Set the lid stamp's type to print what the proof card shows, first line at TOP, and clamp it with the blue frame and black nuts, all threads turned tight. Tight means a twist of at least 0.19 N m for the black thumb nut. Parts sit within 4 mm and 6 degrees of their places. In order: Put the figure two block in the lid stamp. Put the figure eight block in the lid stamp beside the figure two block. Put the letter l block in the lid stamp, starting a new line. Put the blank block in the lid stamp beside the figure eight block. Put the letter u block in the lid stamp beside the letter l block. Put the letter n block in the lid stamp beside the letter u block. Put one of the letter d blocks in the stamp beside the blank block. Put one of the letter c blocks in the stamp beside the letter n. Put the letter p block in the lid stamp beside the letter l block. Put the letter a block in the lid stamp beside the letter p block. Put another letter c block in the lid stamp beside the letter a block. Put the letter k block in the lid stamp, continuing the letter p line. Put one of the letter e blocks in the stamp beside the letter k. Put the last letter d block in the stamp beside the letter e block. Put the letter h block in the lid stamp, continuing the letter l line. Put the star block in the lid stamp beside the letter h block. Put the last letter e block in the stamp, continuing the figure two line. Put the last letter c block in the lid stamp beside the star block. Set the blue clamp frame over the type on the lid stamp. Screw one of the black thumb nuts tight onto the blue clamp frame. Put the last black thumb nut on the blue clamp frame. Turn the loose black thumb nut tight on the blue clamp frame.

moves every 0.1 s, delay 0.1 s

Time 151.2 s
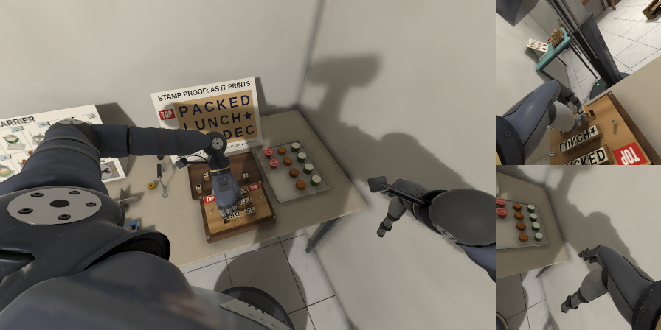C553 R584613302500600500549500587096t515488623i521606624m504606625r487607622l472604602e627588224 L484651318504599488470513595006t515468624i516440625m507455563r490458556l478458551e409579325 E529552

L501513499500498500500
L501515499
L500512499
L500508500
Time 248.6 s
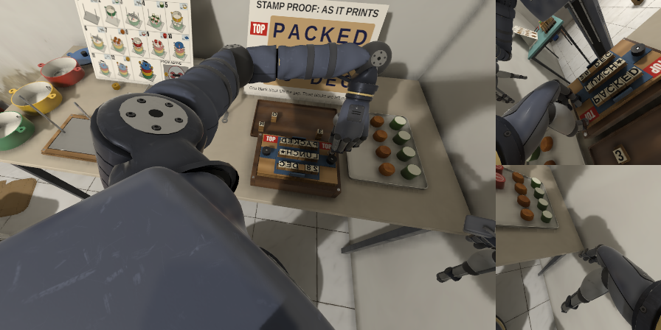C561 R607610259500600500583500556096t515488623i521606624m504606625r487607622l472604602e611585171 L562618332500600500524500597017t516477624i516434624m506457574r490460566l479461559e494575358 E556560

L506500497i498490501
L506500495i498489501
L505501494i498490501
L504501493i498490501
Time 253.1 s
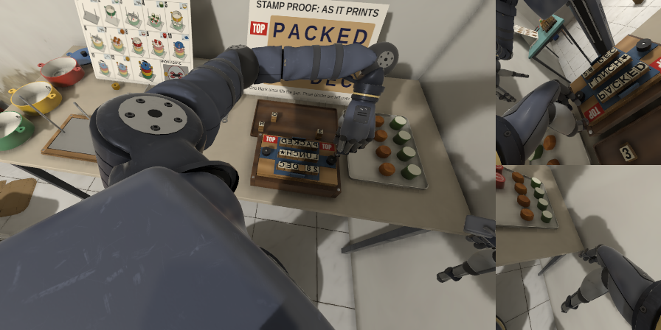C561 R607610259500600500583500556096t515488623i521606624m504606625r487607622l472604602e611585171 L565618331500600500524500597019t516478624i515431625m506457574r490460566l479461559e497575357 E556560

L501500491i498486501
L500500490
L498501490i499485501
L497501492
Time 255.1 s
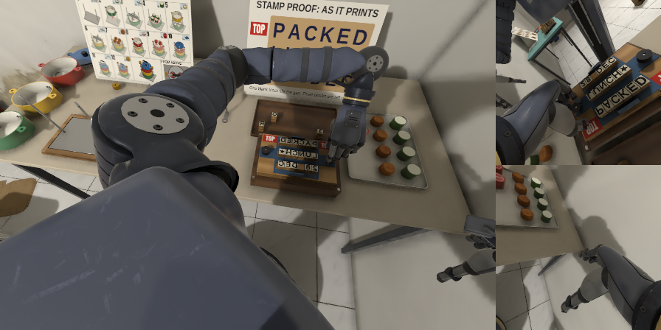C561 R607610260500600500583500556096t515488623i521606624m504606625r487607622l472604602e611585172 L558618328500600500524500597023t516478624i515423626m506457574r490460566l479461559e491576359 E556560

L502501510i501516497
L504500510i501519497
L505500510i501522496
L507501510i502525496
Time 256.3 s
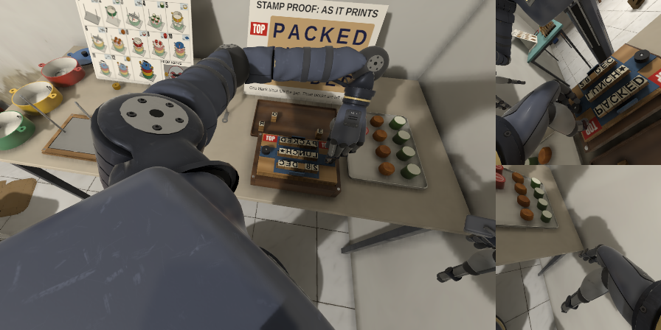C561 R608610260500600500583500556096t515488623i521606624m504606625r487607622l472604602e611585172 L558618328499600499526502597021t516478624i514426625m506457574r490460566l479461559e492575359 E556560

L500499503i504528492
L497498498502498499500
L496494498
L498490501501499499500i503519494
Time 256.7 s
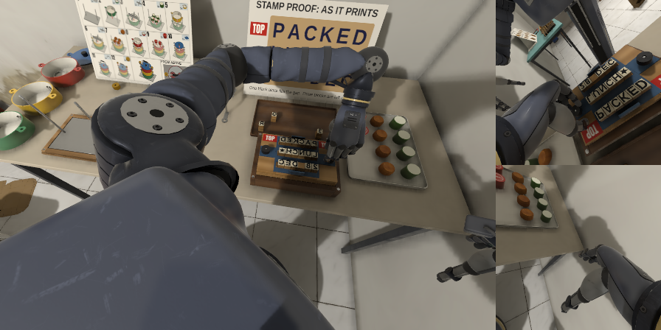C561 R607610260500600500583500556096t515488623i521606624m504606625r487607622l472604602e611585172 L557618327499600500525500597014t516478624i516440623m506457574r490460566l479461559e491575359 E556560

L505492495500493499500i499492503
L512496488500484500500i497480506
L510499489500472500500i497479506
L504500495500461500500i498487503
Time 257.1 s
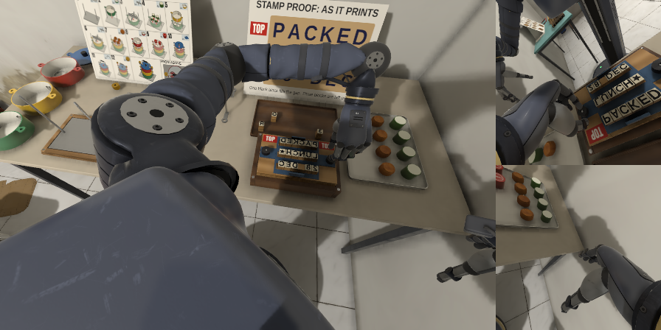C561 R607610260500600500583500556096t515488623i521606624m504606625r487607622l472604602e611585171 L560615324500600501508499600015t516477624i516438623m506457574r490460566l479461559e490575359 E556560

L499500500500454499500e458494506
L498499501499454499500
L499499500499468499500
hold
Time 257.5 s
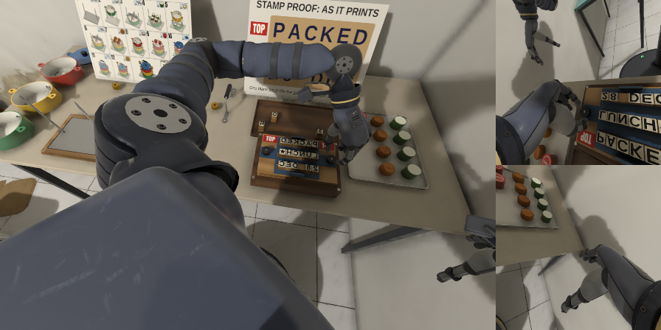C561 R608610259500600500583500556096t515488623i521606624m504606625r487607622l472604602e611585171 L560615323500600500448500585020t516478624i515429625m506457574r490460566l479461559e476573361 E556560

hold
L501500501500500500500
hold
L500500500
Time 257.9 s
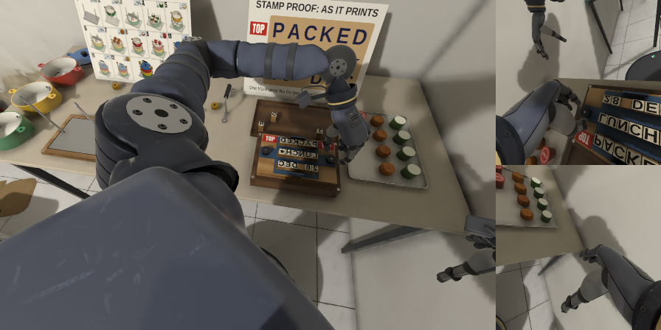C561 R607610259500600500583500556096t515488623i521606624m504606625r487607622l472604602e611585171 L560615323500600500443500582020t516478624i515429625m506457574r490460566l479461559e472573361 E556560

L500504499
L500509499
L500510500
L499508500
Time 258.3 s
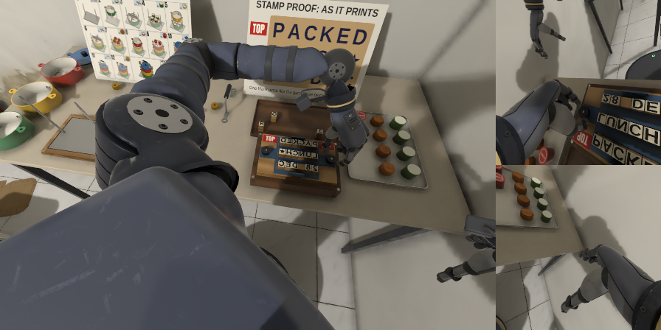C561 R607610260500600500583500556096t515488623i521606624m504606625r487607622l472604602e611585171 L560617323500600500443500582020t516478624i515429625m506457574r490460566l479461559e472573361 E556560

L499504500
hold
hold
Lt500495500i500505500
L500500500
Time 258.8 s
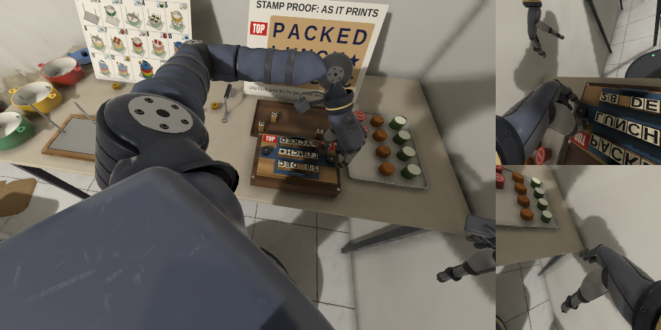C561 R607610260500600500583500556096t515488623i521606624m504606625r487607622l472604602e611585171 L560619323500600500443500582020t516478624i515429625m506457574r490460566l479461559e472574361 E556560

Li500505500
Lt499496500i500506500
Li500506500
Lt500497500i500501499
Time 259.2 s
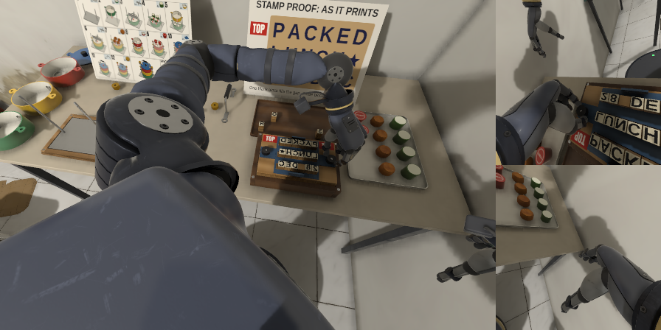C561 R607610260500600500583500556096t515488623i521606624m504606625r487607622l472604602e611585171 L560619323500600500443500582011t515472624i515435626m506457574r490460566l479461559e472574361 E556560

Lt500497499i501506498
Lt502483495i504520493m500500498r500500498l500499499
Lt503470488i506532486m500500497r500500497l500500497
Lt504465484i507537481m500500497l501500497
Li506535482m500500497r500500497l501500497
Lm500500497r500500497
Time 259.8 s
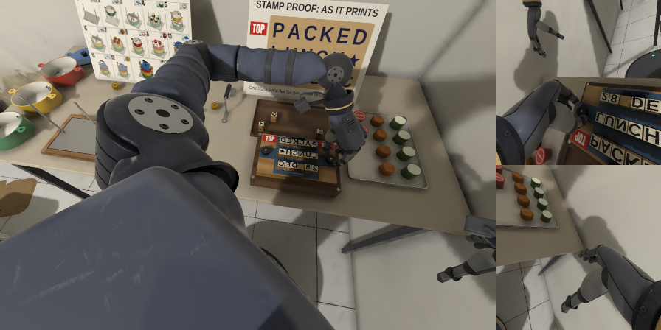C561 R607610260500600500583500556096t515488623i521606624m504606625r487607622l472604602e611585171 L560619323500600500443500582008t516470624i516438625m507457571r490460564l479461557e472574361 E556560

Lm500500497l500500498
Li507535482m500500497r500500497l500500498
hold
L500500500500506500500m500500497r500499497l500499498
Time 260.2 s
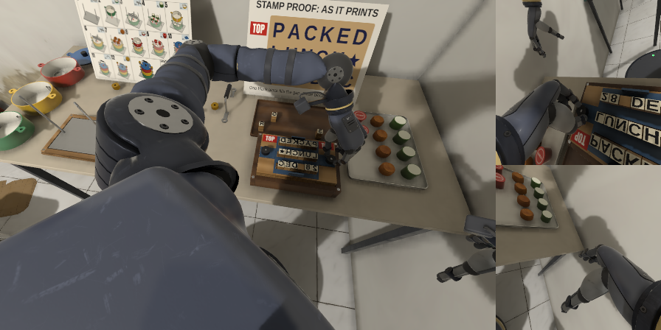C561 R607610260500600500583500556096t515488623i521606624m504606625r487607622l472604602e611585171 L560619323500600500443500582008t516470624i516437625m507456568r490460560l479461554e472574361 E556560

L501500500500521500500
L501500500500534500500m500500497r500499498l500499498
L501500500500540500500
L500500500501534500500
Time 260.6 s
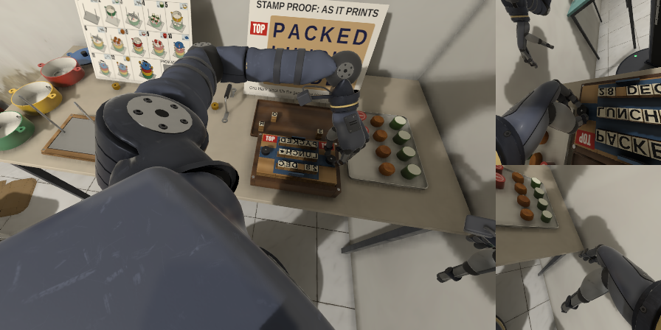C561 R607610259500600500583500556096t515488623i521606624m504606625r487607622l472604602e611585171 L560619323501600500468500595008t520469624i515437625m507456565r490459558l479460552e479576360 E556560

L499499500501519500500t497467485m500499499r499499499l500499499
Le506497500
L499500500500501501500t494467485i507536482r500499499
hold
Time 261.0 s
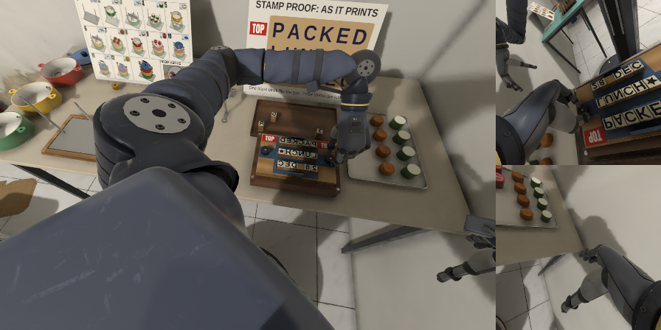C561 R607610260500600500583500556096t515488623i521606624m504606625r487607622l472604602e610585171 L560619323501600500499500600008t523469624i515437625m507456563r490458556l478459551e487576359 E556560

Lt493467485r500498499
Lt496479493i504523491r500499500
L498500500t499496499i501504499r500501500
Lt500501500i500499500
